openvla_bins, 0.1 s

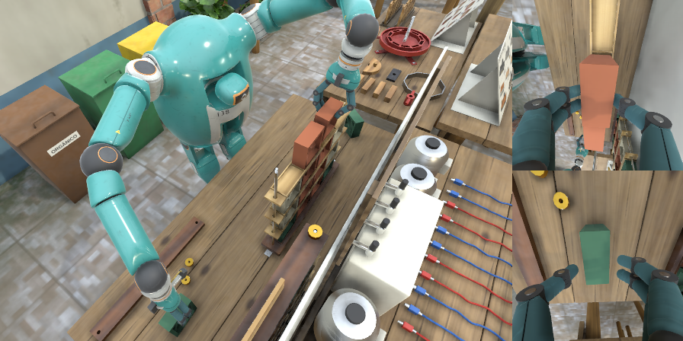R -241 404 860, 1 68 74, 85 38 -36, 56, tips 0 -37 145, 12 36 146, -12 36 146. L 216 -180 871, -13 63 77, 81 52 -28, 38, tips 0 27 145, 12 -28 146, -12 -28 146. Base. Camera 1049, -3 -60 -80

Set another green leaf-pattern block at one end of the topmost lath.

128 131 131 130 128 131 113 128 128 128 128 128 128 128 128 128 128 129 130 128 128 128 47 128 128 128 128 128 128 128 128 128 128 128 128
